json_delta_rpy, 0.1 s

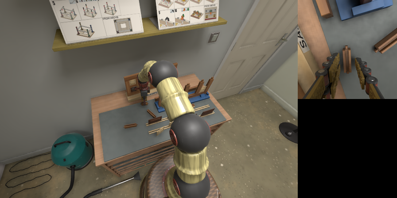R 675 -41 62, -1 -1 -100, -96 28 1, 33. Camera 50 164 945, 57 -22 -79, -36 -93 0

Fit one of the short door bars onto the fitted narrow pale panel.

{"arm": {"position": {"x": -0.1, "y": -0.1, "z": -6.2}}}
